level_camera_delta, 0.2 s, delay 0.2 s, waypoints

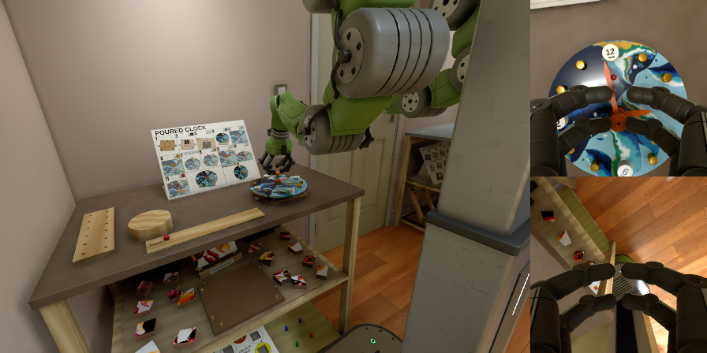R 386 260 1012, 0 100 0, 100 0 -6, 5, tips 18 -11 131, 18 10 131, -18 11 131, -18 -11 130. L 24 288 846, -12 94 32, 93 0 36, 13, tips 19 15 130, 18 -14 131, -18 -15 130, -18 15 131. Base. Camera 1211, -2 34 94, 100 5 0

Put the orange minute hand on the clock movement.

R500500500500500500501t500500500i500500500m500501500r500500500 L502512498500513500500t500500500i500500500m500505498r500494497 B500499500
